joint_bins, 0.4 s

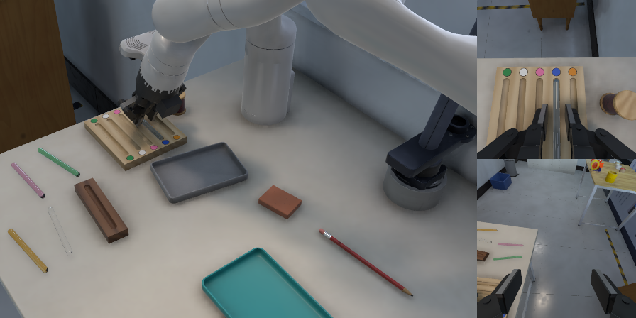R joints -87 10 -3 130 -68 58 140, 333 -605 270, 80 -1 -60, 7 -99 11, 85. L joints 58 66 -29 59 26 33 8, 286 -416 43, 0 -48 -88, -100 1 0, 23. Camera 713 341 688, -50 -56 -66, -77 63 5

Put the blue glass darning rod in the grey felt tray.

128 128 128 128 128 128 128 255 129 128 129 128 128 128 128 0
